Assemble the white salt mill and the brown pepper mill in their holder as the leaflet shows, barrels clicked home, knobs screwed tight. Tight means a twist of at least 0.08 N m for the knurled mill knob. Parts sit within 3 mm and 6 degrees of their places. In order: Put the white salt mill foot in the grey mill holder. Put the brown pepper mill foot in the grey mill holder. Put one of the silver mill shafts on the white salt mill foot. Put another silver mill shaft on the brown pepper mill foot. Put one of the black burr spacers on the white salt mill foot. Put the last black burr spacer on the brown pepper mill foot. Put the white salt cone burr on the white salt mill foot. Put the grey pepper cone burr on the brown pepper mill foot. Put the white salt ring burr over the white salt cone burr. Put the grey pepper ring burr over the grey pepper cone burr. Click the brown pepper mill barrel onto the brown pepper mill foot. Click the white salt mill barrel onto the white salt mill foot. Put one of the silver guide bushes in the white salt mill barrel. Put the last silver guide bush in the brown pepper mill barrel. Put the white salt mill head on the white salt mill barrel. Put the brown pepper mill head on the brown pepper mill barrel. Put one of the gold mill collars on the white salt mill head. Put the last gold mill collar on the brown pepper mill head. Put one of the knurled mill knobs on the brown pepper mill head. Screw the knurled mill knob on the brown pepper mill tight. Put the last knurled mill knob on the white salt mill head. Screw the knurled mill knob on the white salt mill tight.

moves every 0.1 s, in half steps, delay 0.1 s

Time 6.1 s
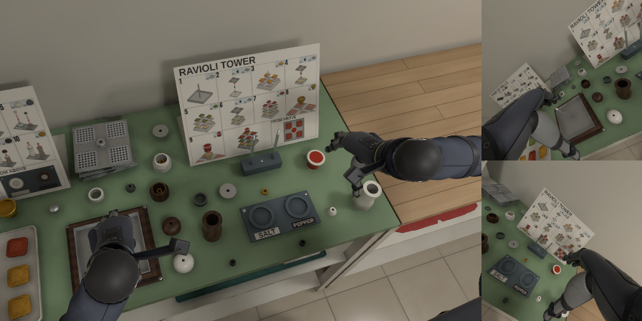C559 R566679354500600500465500594096t515488623i521606624m504606625r487607622l472604602e652652346 L457689311500600500535500406096t515512623i521394624m504394625r488393622l472396602e434685228

hold
Lm500502500
Li498500500m500519499r500511501l500502501
Li496500500m500544485r500542494l502524507
Li495500500m501554462r502563467l506554496
Lm502539457r503549448l507560468
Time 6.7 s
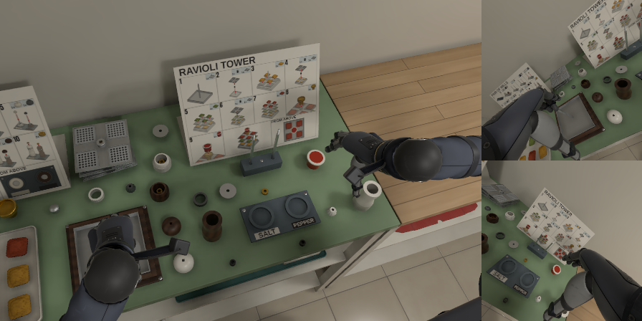C559 R566679354500600500465500594096t515488623i521606624m504606625r487607622l472604602e652652346 L457689311500600500535500406085t515512623i518395624m504429616r487425619l473412608e434685228

Li498500500m502516470l505537455
Lm501504488r501503481l501510466
Lm500501494l500500486
Lm500500496r500500498l500498495
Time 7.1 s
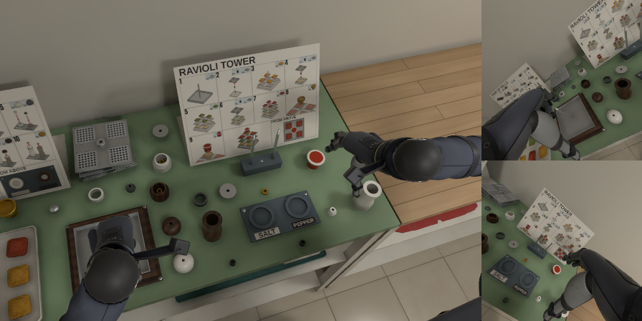C559 R566679354500600500465500594096t515488623i521606624m504606625r487607622l472604602e652652346 L457689311500600500535500406072t515512623i515395624m506456578r490460571l479462564e434685228

Lm500500497r500499496l500499497
R496504495497500503500
R493508488489502506500 Lr500500498
R486514480482504510500e503502500 Lr500500499
